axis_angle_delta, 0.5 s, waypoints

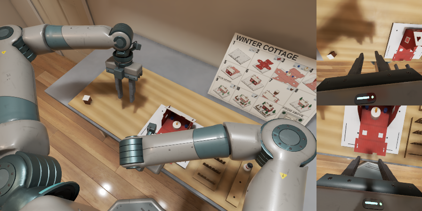R 345 135 52, 26 4 -96, 15 -99 0, 70. L 447 381 129, -22 -9 -97, 34 -94 1, 44. Base. Camera 212 -34 759, 39 38 -84, 67 -74 -2

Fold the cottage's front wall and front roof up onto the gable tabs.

right position: 0.0 0.0 0.0; rotation: -0.83 0.55 -0.06 0.1
left position: -6.8 12.4 -3.2; rotation: 0.34 -0.73 0.60 11.4; gripper: 4.4
base: 0.0 0.0 0.0
